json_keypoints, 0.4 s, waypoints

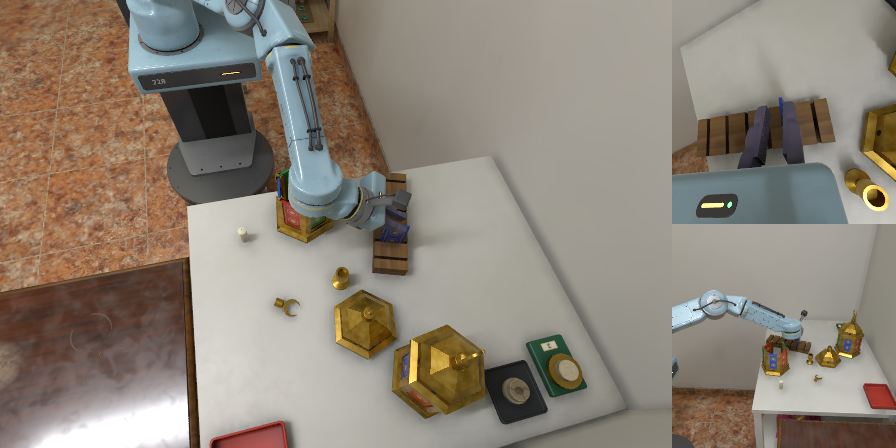R 748 402 103, 25 79 -56, 95 -31 0, 16. Camera 1030 180 707, -45 15 -88, 24 97 5
{"arm": {"points": [717.1, 307.1, 170.0, 730.4, 407.5, 103.1, 764.7, 396.4, 103.0]}}

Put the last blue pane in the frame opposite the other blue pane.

{"arm": {"points": [717.1, 307.1, 167.1, 738.0, 405.0, 100.2, 757.1, 398.8, 100.1]}}
